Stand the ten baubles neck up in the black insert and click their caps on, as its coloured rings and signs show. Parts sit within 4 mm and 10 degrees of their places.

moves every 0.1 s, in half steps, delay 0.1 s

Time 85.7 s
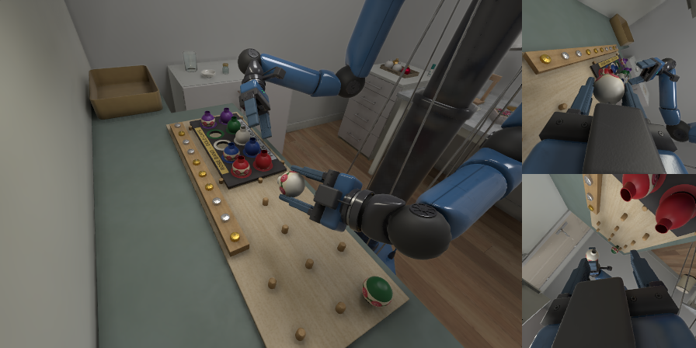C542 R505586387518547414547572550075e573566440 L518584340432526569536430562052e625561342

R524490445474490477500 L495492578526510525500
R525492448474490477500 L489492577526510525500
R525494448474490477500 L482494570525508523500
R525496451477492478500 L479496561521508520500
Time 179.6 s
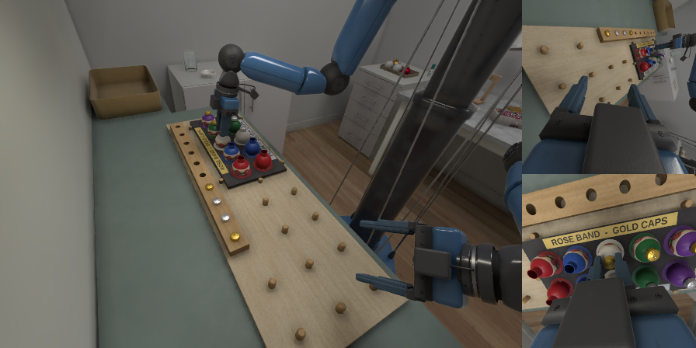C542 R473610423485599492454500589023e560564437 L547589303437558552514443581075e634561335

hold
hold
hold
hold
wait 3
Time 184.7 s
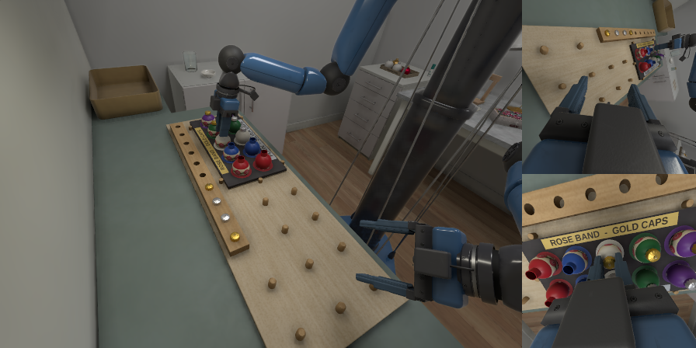C542 R473610423485599492454500589023e560564437 L547589303437558552514443581075e634561335

R500486500
R500486500
R500490500
R500496500
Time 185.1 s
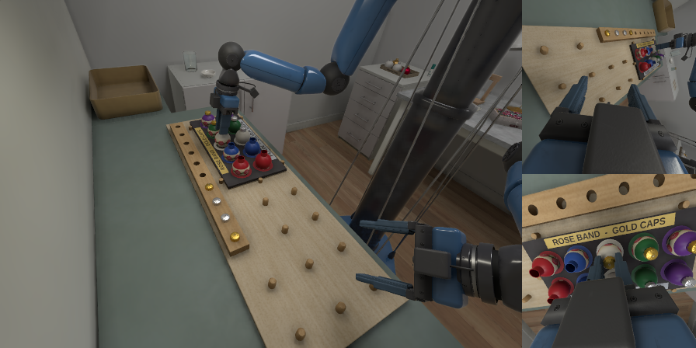C542 R472608423485598492454500589023e560564437 L547589303437558552514443581075e634561335

hold
hold
R500510500
R502518500
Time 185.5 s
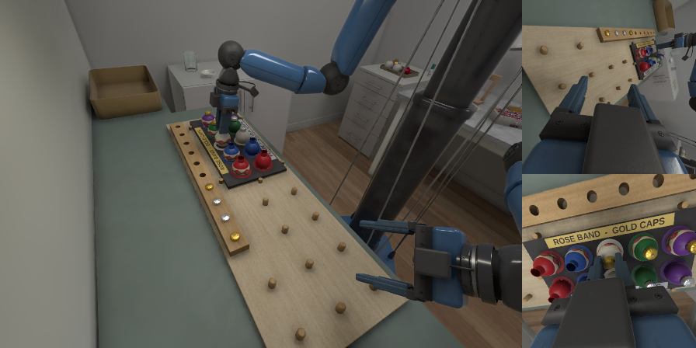C542 R472608423485598492454500589023e560564437 L547589303437558552514443581075e634561335

R502514500
R500506500500500500519
hold
hold
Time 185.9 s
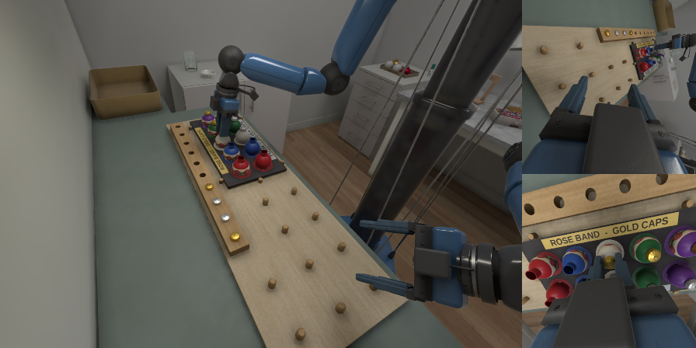C542 R473611423485599492454500589023e560564437 L547589303437558552514443581075e634561335

hold
hold
hold
R500496500
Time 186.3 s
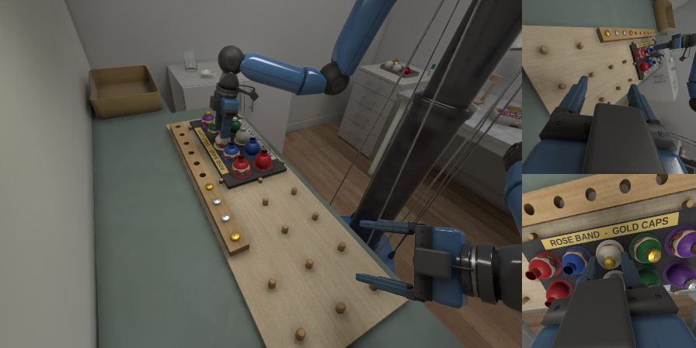C542 R472611423485599492454500589042e560564437 L547589303437558552514443581075e634561335

R500484500
R500472498
R499466480
R497464457
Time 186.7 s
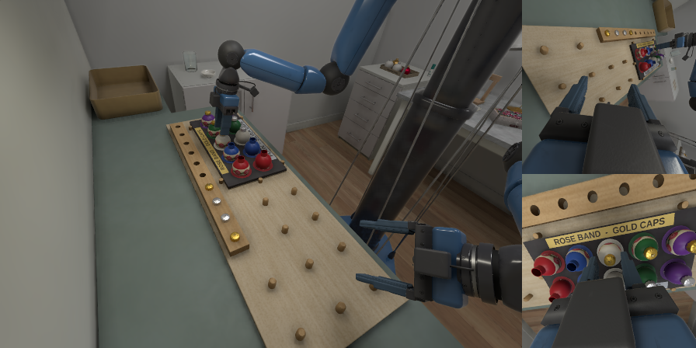C542 R472607422485599492454500589042e560564437 L547589303437558552514443581075e634561335

R496476430
R496490406
R496498396
R496502396
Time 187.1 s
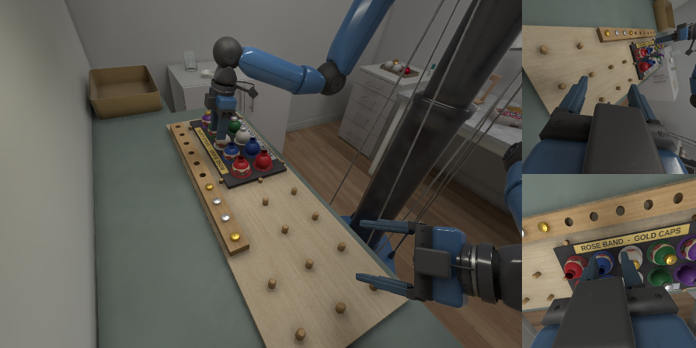C542 R471602405485599493454499589042e556563433 L547589303437558552514443581075e634561335

R494502395
R494502395
R495510400
R496522408
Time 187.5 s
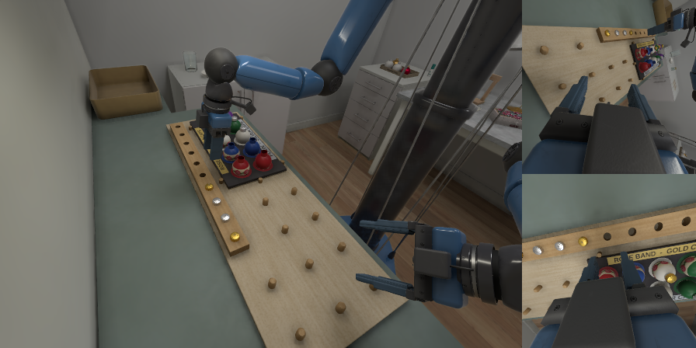C542 R470603381485599493454499589042e550560424 L547589303437558552514443581075e634561335

R498534431
R498542455
R498538477
R499528494
